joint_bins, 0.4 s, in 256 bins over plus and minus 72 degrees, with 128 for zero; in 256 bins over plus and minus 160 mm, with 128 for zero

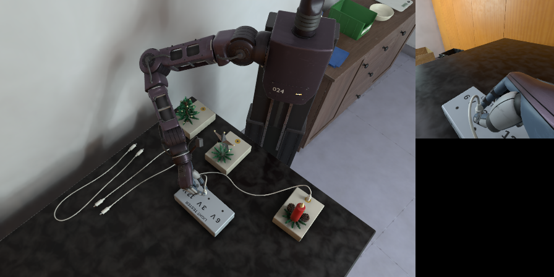R joints 9 72 -42 115 66 -17 48, 411 -195 1101, 0 67 -74, 100 -1 0, 1, tips 12 30 105, 13 51 106, 6 37 57, -8 34 51, -18 34 46. Torso joints 926. Base. Camera 856 -52 2071, -55 -16 -82, -28 96 0

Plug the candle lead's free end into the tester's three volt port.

123 123 131 126 118 131 131 1 128 128 128 128 128 128 128 128 128 128 128 128 128 128 128 128 128 128 128
